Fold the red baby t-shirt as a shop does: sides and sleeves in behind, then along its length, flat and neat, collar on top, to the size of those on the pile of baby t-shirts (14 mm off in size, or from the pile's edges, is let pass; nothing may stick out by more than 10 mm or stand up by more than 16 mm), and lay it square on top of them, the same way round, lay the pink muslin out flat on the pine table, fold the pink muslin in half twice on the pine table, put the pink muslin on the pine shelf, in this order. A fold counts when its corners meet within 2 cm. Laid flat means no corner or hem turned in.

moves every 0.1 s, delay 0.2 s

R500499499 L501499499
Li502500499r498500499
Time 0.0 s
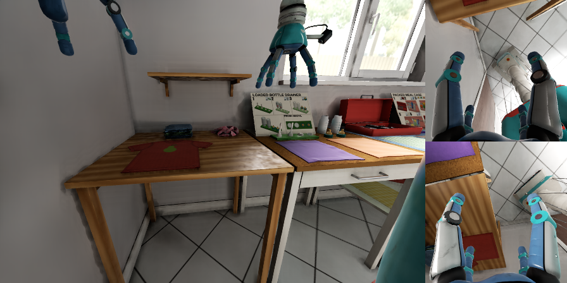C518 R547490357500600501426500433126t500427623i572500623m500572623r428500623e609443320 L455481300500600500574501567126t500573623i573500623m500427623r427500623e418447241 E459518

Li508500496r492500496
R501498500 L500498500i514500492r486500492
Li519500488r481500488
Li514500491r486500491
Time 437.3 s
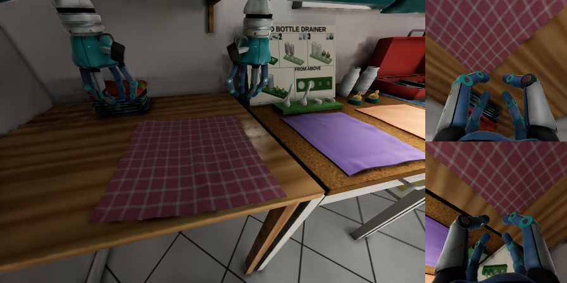C537 R522530351498600508485492598035t500476623i524500623m500524623r476500623e587482313 L442530335499600509517509402034t500524623i524500623m500476623r476500623e401494274 E489537

R500499499500500500500
hold
hold
L500499499
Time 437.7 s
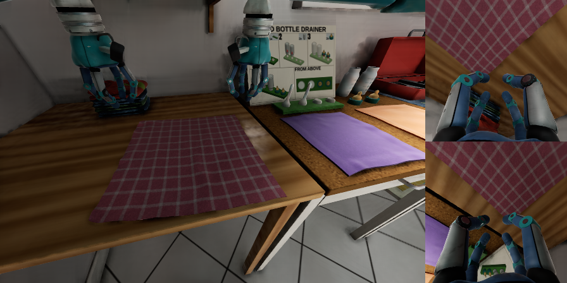C537 R522530351499600508484492598035t500476623i524500623m500524623r476500623e587482313 L442530335499600509516509402034t500524623i524500623m500476623r476500623e401494274 E489537

R500499500 L500500499
hold
R500499499
hold
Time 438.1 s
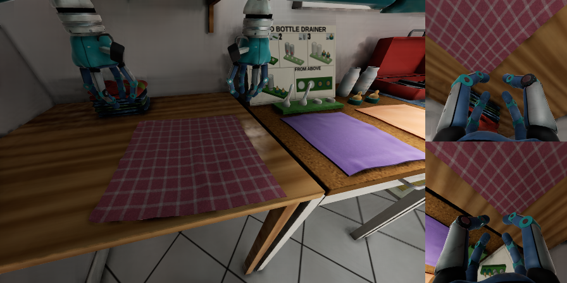C537 R522530351499600508484492598035t500476623i524500623m500524623r476500623e587482313 L442530335499600509516509402034t500524623i524500623m500476623r476500623e401494274 E489537

hold
Lt500503501i503500501m500498501r496500501
L500498499t500514504i516500503m500486504r485500503
Lt500530504i541500502m500469504r451500499
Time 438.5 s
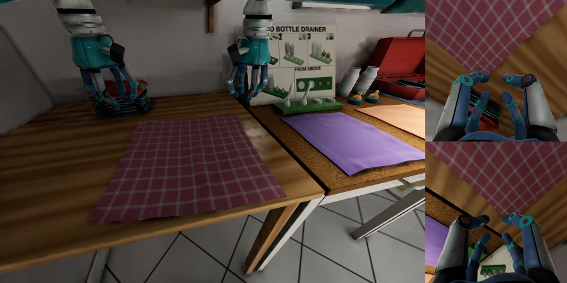C537 R522530351499600508484492598035t500476623i524500623m500524623r476500623e587482313 L442530335499600509516509402034t500524623i524500623m500476623r476500623e401494274 E489537

Lt500538501i557500492m500459500r443500492
Lt500533497i550500486m500464496r451500487
Li530500487r473500488
Lt500510497i513500492m500490497
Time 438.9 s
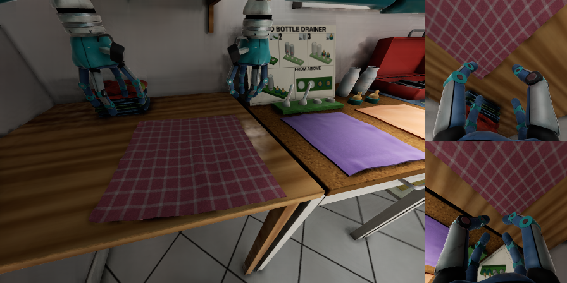C537 R522530351499600508484492598035t500476623i524500623m500524623r476500623e587482313 L442530335499600509516509402089t500552627i560500627m500449628r437500626e401494274 E489537

Li510500493r494500495
Li508500494
Rt500498501i504500501m500502501r497500501 Lr496500496
Rt500486504i515500503m500514504r485500503
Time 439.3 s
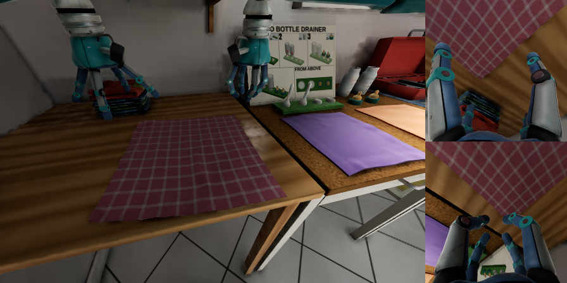C537 R522530351499600508484492598035t500476623i524500623m500524623r476500623e587482313 L442530335499600509516509402126t500572623i591500613m500428623r411500614e401494274 E489537

Rt500469504i541500502m500531504r459500502
Rt500461500i557500492m500541499r443500492
Rt500467496i550500487m500535496r450500487
Rt500479495r470500487
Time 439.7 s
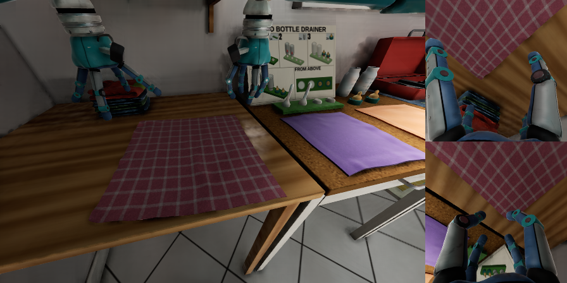C537 R522530351499600508484492598063t500461627i540500627m500537627r460500627e587482313 L442530335499600509516509402126t500573623i596500609m500428623r410500614e401494274 E489537

Rt500490497i513500492m500510497r486500491
Ri510500492r492500494
Rt500499500i508500494r492500494
R500500501t500512501m500492500 L500500501499500500500t500491500m500508500r493500494
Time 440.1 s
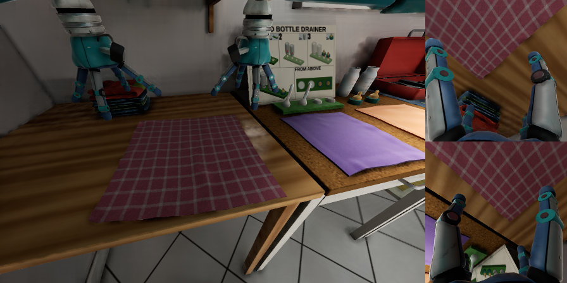C537 R522530351499600508484492598126t500427623i588500615m500571624r412500615e587482313 L442530335499600509516509402126t500573623i596500609m500428623r410500614e401494274 E489537

R499502504499500500500t500513500m500488500 L501503504t500488500m500512500
R498506507498500500500t500511500m500489500 L501506508498500500500t500489500m500511500
R497509510497500499500t500508499m500490499 L501508512497500500500t500491499m500510499
R497511512497500499500t500506500m500489500 L501510513497500499500t500493500m500511500
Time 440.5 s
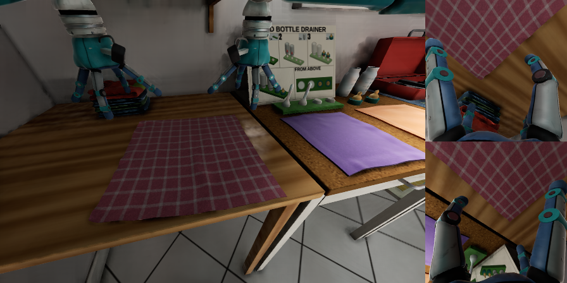C537 R522531352499600508484492598115t500436624i596500609m500565624r405500610e586483313 L442531336499600508516508402117t500565624i596500609m500435624r407500612e402494274 E489537

R497511511497500500500t500506500m500489500 L501511513497500499500t500494500m500511500
R497511510497500500500t500506500m500488500 L501512512497500500500t500495500m500512500
R497512510498500499500t500507500m500488500 L502512511497500500500t500494500m500511500
R497513509499500499500t500507500m500488500 L502513510t500493500m500512500
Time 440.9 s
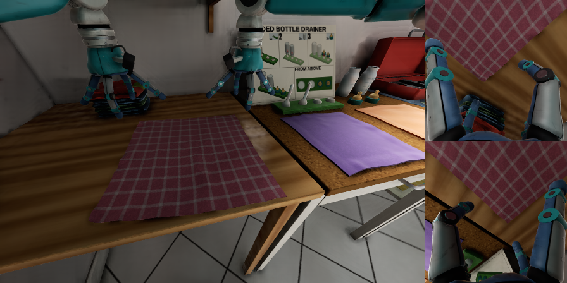C537 R520536357499600503484497599094t500445623i596500609m500552623r405500610e581484314 L443536341500600503517503401094t500555623i596500609m500448623r405500610e408493277 E489537

R497513508t500507500m500488500 L501513509t500492500m500512500
R497514508t500508500m500488500 L501514509t500492500m500512500
R498514508t500507500m500488500 L501514508t500492500m500512500
R498514507t500511500m500487500 L500514508t500489500m500513500
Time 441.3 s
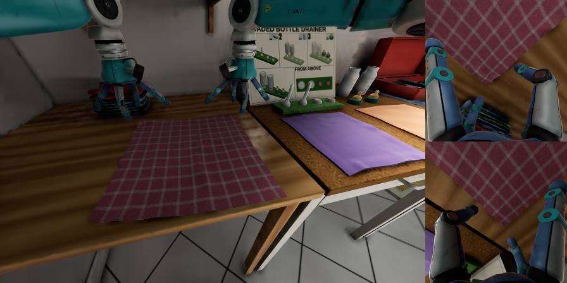C537 R519542361500600500484500599072t500453623i596500609m500538623r405500610e575486314 L443542346500600500517500401072t500547623i596500609m500461623r405500610e414492280 E489537

R498514505t500512500m500494500 L501514507t500488500m500508500
R498512504t500513500m500494500 L501512505t500488500m500506500
R498508503t500513500 L501508503t500488500m500504500
R499504501t500503499m500493498 L500504501t500498499m500506498r499500499
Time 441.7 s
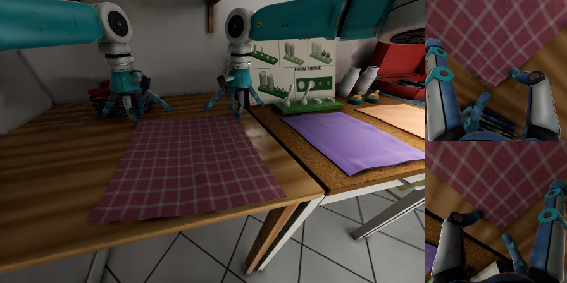C537 R518549364500600500484500599046t500465624i596500609m500525624r405500610e570488313 L443549350500600500517500401046t500535623i596500609m500475624r405500610e420492281 E489537

R500501500t500506497i498500502m500488495r501500501 L500501500t500494498i498500501m500512496r501500500
Rt500503499i500500499m500497499r499500499 Lt500499500i500500499m500502500r499500499
Rt500508498i499500501m500494497r501500500 Lt500493499i499500501m500506498r499500499
Rt500510497i497500503m500490495r503500502 Lt500499501i502500499m500494502r497500497
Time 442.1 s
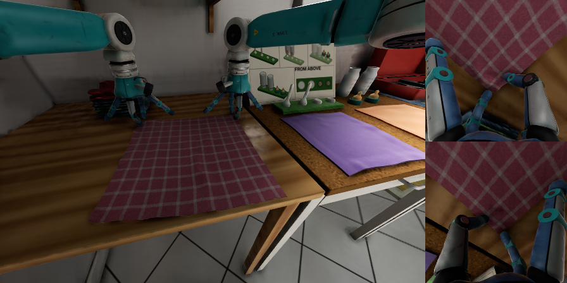C537 R518552365500600500484500599029t500475622i596500609m500518622r405500610e568489313 L443552351500600500517500401030t500526622i596500609m500482622r406500610e423492281 E489537

R500499499t500499501i502500498m500506502r498500498 L500500499t500498501r497500497
R500502498 L500503499t500500501
R500505498t500495503 L500505499r498500498
R500505499 L500504499m500499500
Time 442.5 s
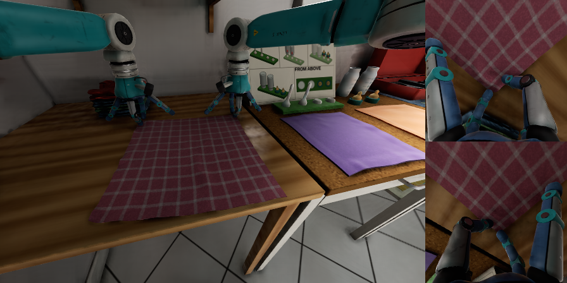C537 R517552365500600500484500599014t500484620i593500611m500511619r409500613e568489313 L443552351500600500517500401027t500522623i597500608m500481623r407500612e423492281 E489537

R500502499r498500498 L501502499r498500498
R500501499r498500498 Lr496500496
L500499499
Rr498500498
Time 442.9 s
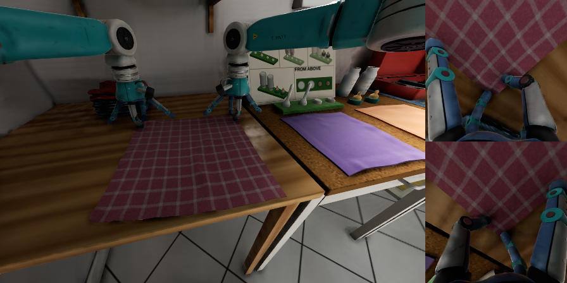C537 R517554365500600500484500599028t500479623i596500608m500521623r407500611e567490313 L443554351500600500517500401029t500521623i596500609m500479623r408500613e424493281 E489537

hold
Rt500499501r498500498
Rm500501501r498500498
Rr495500495 L500500500t500499500m500501500
R501501498t500501500m500499500 L501501499t500497499m500504499
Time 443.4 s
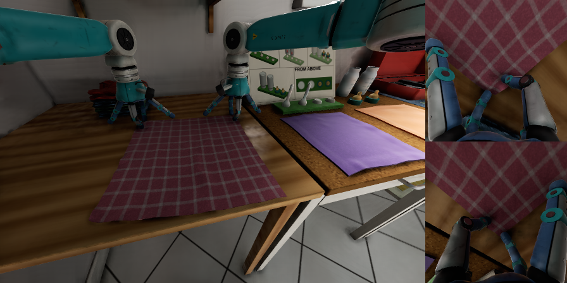C537 R517554365500600500484500599028t500480623i596500608m500521623r409500613e567490313 L443554351500600500517500401029t500521623i596500609m500479623r408500612e424493281 E489537

R501501497t500507497i498500502m500491496r496500496 L501500497t500492497i498500501m500511496r498500498
R501501496t500512495i495500504m500483493r499500499 L500500496t500488494i495500504m500518491r501500500
R501500496t500512494i495500504m500482491r502500502 L500499496t500488494i493500505m500517491r503500502
R501499496t500509496i495500504r504500503 L501498495i495500504r503500503
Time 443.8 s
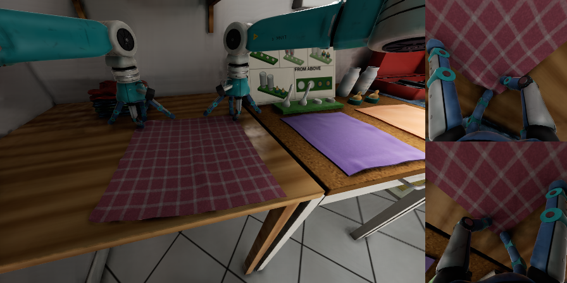C537 R518554364500600500484500599019t500484621i596500609m500516621r408500613e568490313 L444555350500600500517500401017t500516621i594500610m500485621r409500613e423493281 E489537

R501498495t500505498i495500504m500493497r504500503 L501498495t500496499i497500502m500505498r502500502
R501498495t500501501i495500504m500500501r504500503 L500499496i499500501m500503500r501500501
R501498496t500495506i506500495m500508508r491500493 L500499496t500496499m500504499
Rt500497505 Lt500495498m500505498r501500501
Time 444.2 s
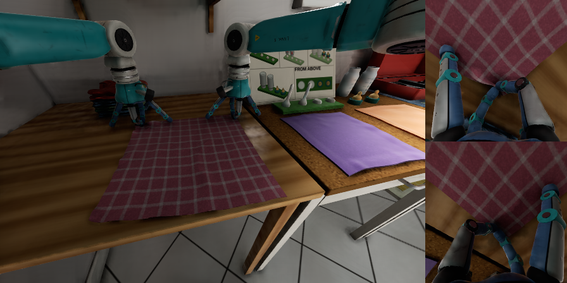C537 R518554362500600500484500599000t500493618i589500614m500504615r413500616e570491313 L444555349500600500517500401000t500508618i585500617m500497615r413500616e421495280 E489537

R500498498t500501503m500505505 L500499498t500494498i500500499m500507497
Rt500505502m500499502 Lt500493498m500508497
Rt500506501m500497501
Rt500505501m500496501 Lt500493497i501500499m500509495
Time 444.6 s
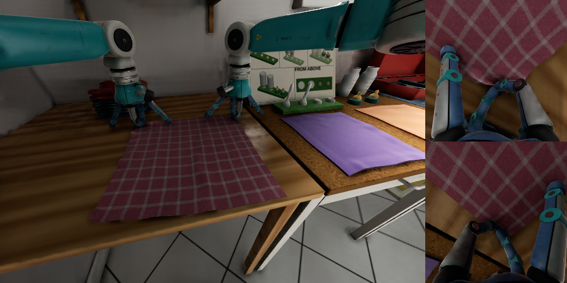C537 R518554362500600501484500599004t500493622i595500609m500510622r406500610e571491313 L444555348500600500517500401000t500506619i584500618m500497617r415500618e420496280 E489537

Rt500505500m500495500 Lt500493497m500509495
Rm500494501
Rt500501499m500492501
Rt500507496i499500500m500492495r499500499 Lt500492495m500510494
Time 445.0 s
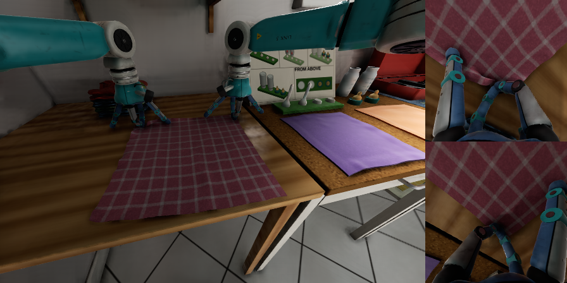C537 R518553362500600501484499599000t500498624i596500609m500507624r405500610e571490313 L444555348500600500517500401000t500505620i580500620m500498618r416500618e420496280 E489537

Rt500514492i495500504m500484488r501500501 Lt500491495
Rt500520488i495500504m500479482r504500504
Rt500518489i495500504m500478484r506500505 Lm500511493
R500500498i495500504r506500505
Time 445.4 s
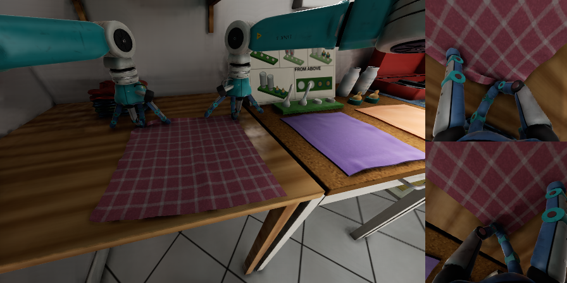C537 R518553362500600501484499599000t500498624i593500611m500506624r406500611e571490313 L444555348500600500517500401000t500505621i580500621m500497619r416500618e420496280 E489537

R500496499i494500504r505500504
R500494500499500500500t500514491i496500502m500480486
R499494503497500500500t500502496i502500499m500492493r498500498
R499497505497499500500t500485501i508500494m500508498r493500494
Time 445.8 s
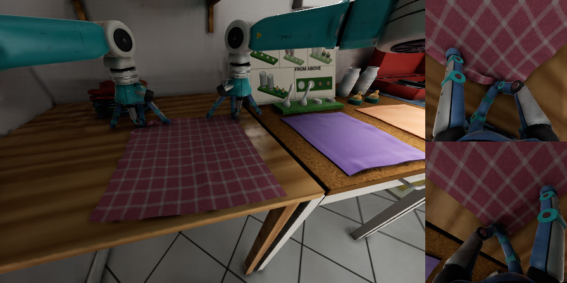C537 R518553362500600500484500599000t500499624i587500615m500506624r412500616e571490313 L444555348500600500517500401000t500505621i580500621m500497619r416500618e420496280 E489537

R499499505498500500500t500481500i509500493m500515499r494500495
R499500503t500486501r494500495
R499500501t500490499i504500497
R500500500
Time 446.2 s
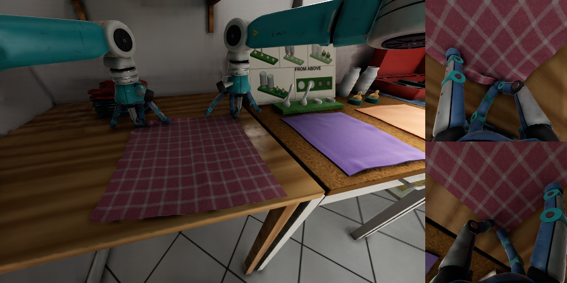C537 R518552364500600496484504599017t500484624i594500610m500515622r411500614e567489313 L444555348500600500517500401000t500505621i580500621m500497619r416500618e420496280 E489537

R501502500
R500504499t500499500
R500503499
R500502499
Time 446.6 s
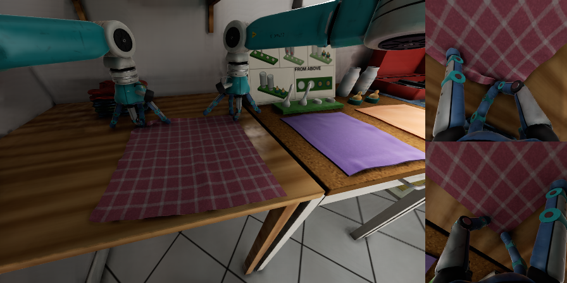C537 R517553364500600497484503599030t500478623i597500608m500521623r410500614e566489313 L444555348500600500517500401000t500505621i580500621m500497619r416500618e420496280 E489537

hold
Rm500502501
Rm500503502
hold
R501502498t500501500m500502501r494500495
R501503496t500506498i499500501m500494498r495500496
R501503495t500511495i496500503m500487494r498500499
R501502494t500513494i494500505m500483492r504500503
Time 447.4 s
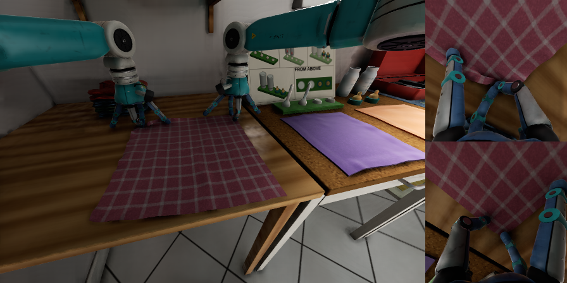C537 R517554364500600497484503599029t500478623i597500608m500520622r409500613e566490313 L444555348500600500517500401000t500505621i580500621m500497619r416500618e420496280 E489537

R501501496m500487494r506500505
Rt500505498i495500504r505500504
Rt500503499i495500504m500496499r505500504
Rt500504499i494500504m500496499
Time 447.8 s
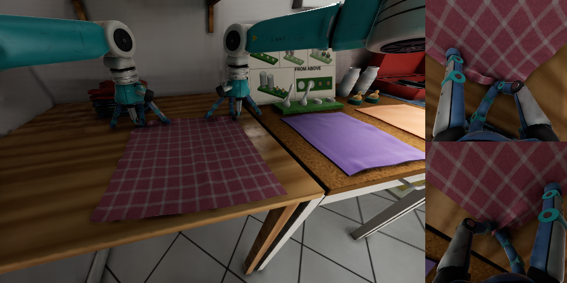C537 R517555363500600497484503599001t500491617i592500612m500505615r409500613e567490313 L444555348500600500517500401000t500505621i580500621m500497619r416500618e420496280 E489537

Ri494500504m500495499r503500502
R501498499t500506498i495500503m500494498
R501499498t500507498i495500503m500493498
Rt500509497m500492497r501500501
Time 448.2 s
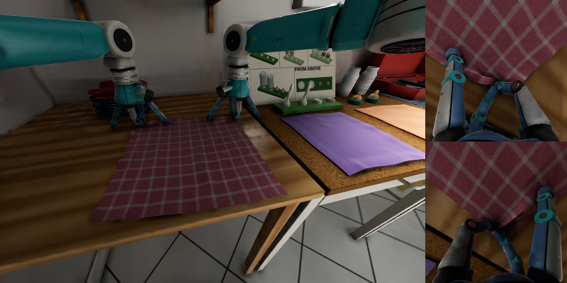C537 R517555363500600497484503599000t500491619i585500617m500504616r414500617e567490313 L444555348500600500517500401000t500505621i580500621m500497619r416500618e420496280 E489537

Ri496500502
Rt500509496m500490495
hold
Rt500509495i497500501r499500499
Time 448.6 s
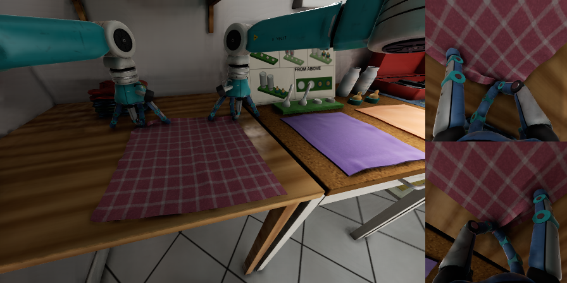C537 R518554362500600497484503599000t500493620i581500620m500504618r415500618e568490313 L444555348500600500517500401000t500505621i580500621m500497619r416500618e420496280 E489537

Rr499500499
Ri497500501
R500500499 L501498499
R500498498 L501496499
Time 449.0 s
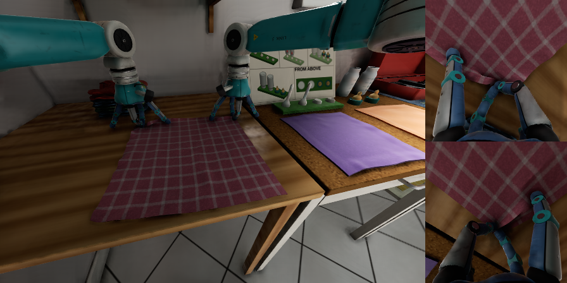C537 R518554362500600497484503599000t500493621i577500621m500505619r418500620e568490313 L444555348500600500517500401000t500505621i580500621m500497619r416500618e420496280 E489537

R501495497 L500493499
R501492497m500489493 L500491498
R500489496501500500500e506501500 L501490497t500491494
R500489496503499500500 L501490496501500500500
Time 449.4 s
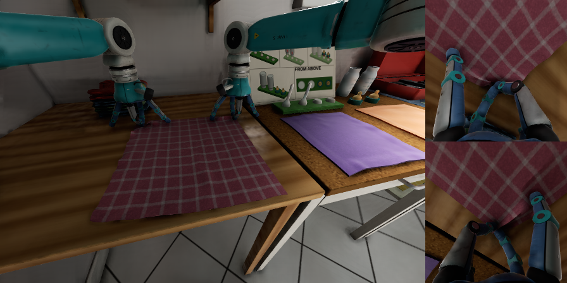C537 R518553362501600497484503599000t500493621i575500622m500505619r419500620e569490313 L444553348500600500517500401000t500505621i580500620m500497619r416500618e419495279 E489537

R501490495503500501500 L501490495502500500500t500499502i516500488m500497504r488500490
R501490494503500501500 L501490494503500500500
R501491493503500500500 L501491494t500498501m500499503
R500492492503500500500 L501492493502500500500t500497500m500503501
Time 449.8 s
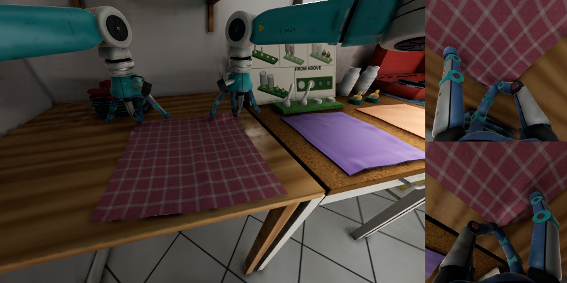C537 R518549360500600500484500599000t500493621i575500622m500504619r419500620e572490313 L444549346500600502517502401000t500506623i586500617m500495621r412500615e416496279 E489537

R501493493503500501500 L501492494t500494497i503500497m500507496r496500497e491498498
R501494494 L501494495501500501500t500488493i499500500m500515491r499500499
R501496497501500500500 L501495497t500484490i497500503m500520486r503500502
R500498498 Li496500503m500519487r506500504
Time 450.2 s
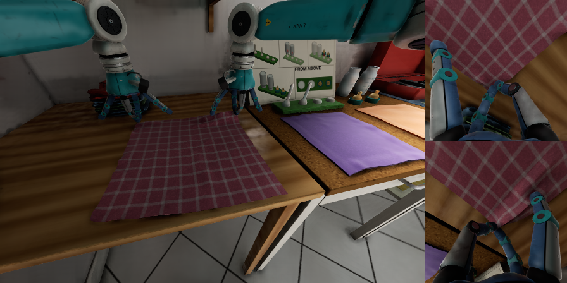C537 R518546358499600505483495598000t500493621i575500622m500504619r419500620e577489313 L445547344500600505517505402000t500505624i593500612m500495623r407500611e412496277 E489537

L500498499i496500503r505500504
Lr506500504
Li496500503r506500504
Li498500502r506500504
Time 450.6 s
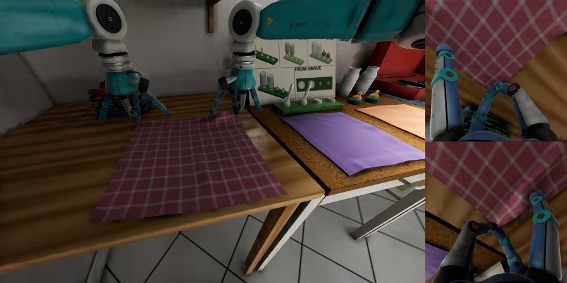C537 R518546357499600505483495598000t500493621i575500622m500504619r419500620e578489313 L445546343499600505517505402000t500504623i588500616m500496622r412500615e411496277 E489537

Lr506500503
L500500501t500487492m500517488r504500502
L499503503498500499500t500498496i504500497m500506494r496500498
L497507506496500499500t500513500i510500492m500489499r489500493
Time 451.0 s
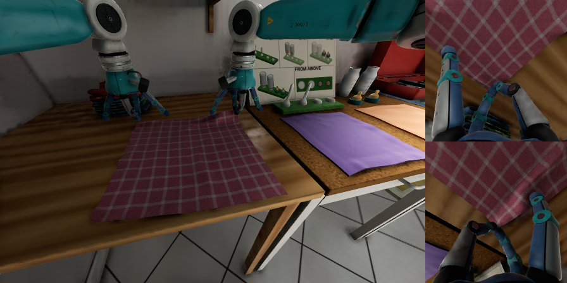C537 R518546357499600505483495598000t500493621i575500622m500504619r419500620e578489313 L445546343499600505517505402000t500504623i584500618m500496622r419500619e411496277 E489537

L496509509494500499500t500517500i510500493m500481501r489500492
L496508508494501499500t500516501
L498506504r495500496
L499506500t500504500i505500496r495500496
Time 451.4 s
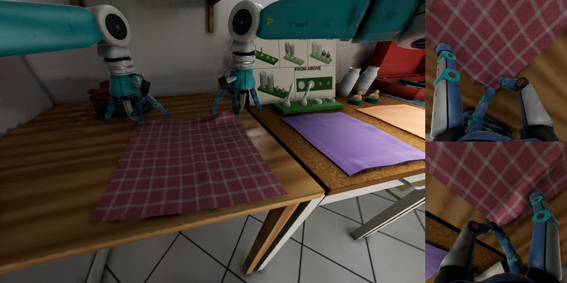C537 R518546357499600505483495598000t500493621i575500622m500504619r419500620e578489313 L444550347501600498517498401018t500517623i590500614m500485622r411500615e416494279 E489537

L500507499
L500506499
L500504499r497500497
L500503499i501500499r497500497
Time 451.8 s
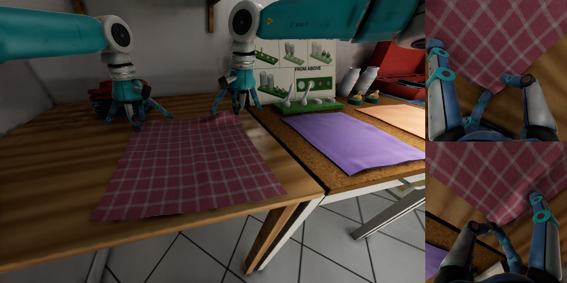C537 R518546357499600505483495598000t500493621i575500622m500504619r419500620e578489313 L443553347501600496516496401032t500523623i595500609m500477623r408500613e420494280 E489537

hold
Lr495500496
hold
Lm500499501
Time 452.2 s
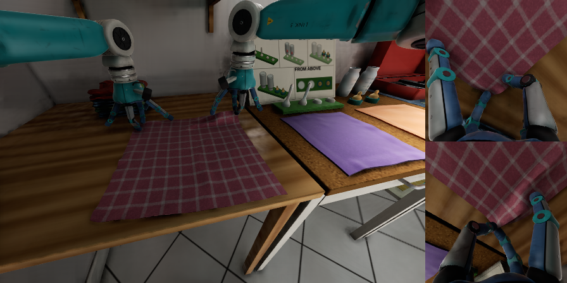C537 R518546357499600505483495598000t500493621i575500622m500504619r419500620e578489313 L443554347501600497516497401032t500523623i595500609m500478623r409500613e420494280 E489537

Lt500498500m500501501
L501500497t500495498i500500499m500506498r500500499
L501500495t500490496i498500502m500514494r503500502
L500500495t500487494i495500504m500518491r505500504
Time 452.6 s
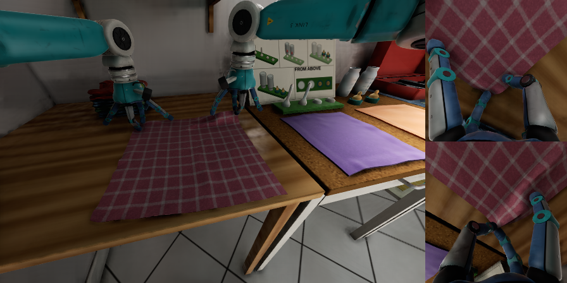C537 R518546357499600505483495598000t500493621i575500622m500504619r419500620e578489313 L443554347501600497516497401030t500522623i595500610m500478623r404500609e420494280 E489537

L500499496i495500504m500514493r505500504
Lt500494498i494500504m500508497r504500503
Lt500497500i495500504r503500502
Lt500497500i495500504m500502500
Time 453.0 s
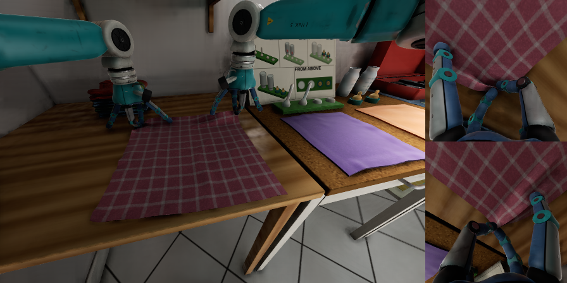C537 R518546357499600505483495598000t500493621i575500622m500504619r419500620e578489313 L444555346501600497516496401000t500509617i590500614m500495615r412500616e419495279 E489537

Lt500496499i495500503m500504499
Lt500496499i498500501m500505499r499500499
Lm500504500
L500498499t500497500
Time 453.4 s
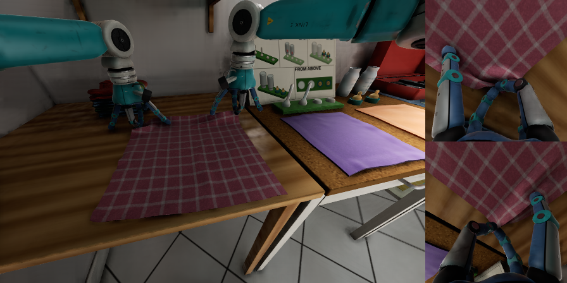C537 R518546357499600505483495598000t500493621i575500622m500504619r419500620e578489313 L443555346501600496516496401000t500507618i582500619m500497616r417500619e419496279 E489537

Lt500499502m500501502r497500498
Lt500500502m500499502
Li506500496m500498502r495500497
Lt500504502i517500487m500491504r484500488
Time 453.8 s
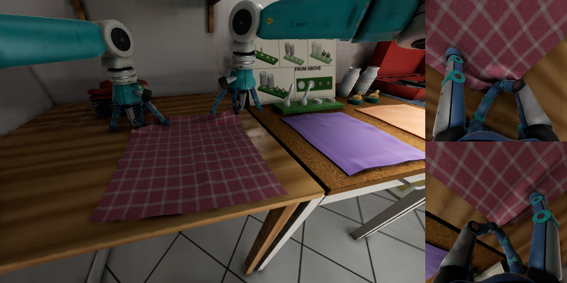C537 R518546357499600505483495598000t500493621i575500622m500504619r419500620e578489313 L443555346501600497516496401000t500507620i580500620m500497619r419500620e419495279 E489537

Lt500507502m500490504r486500489
Lt500507502i513500490r490500492
Lt500506501m500494501
Lt500504501m500495502r498500498
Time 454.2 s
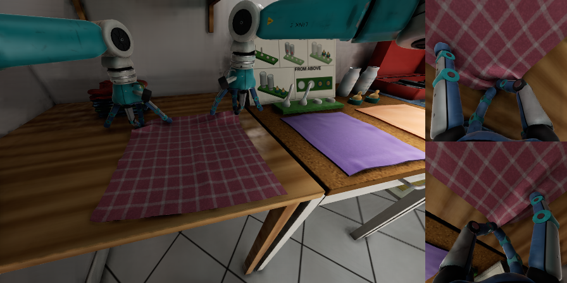C537 R518546357499600505483495598000t500493621i575500622m500504619r419500620e578489313 L443554346501600497516496401008t500511622i592500612m500490622r407500611e419495279 E489537

Lt500503501i501500499m500495502
Lm500495502
Lt500502501m500494502
L500498500
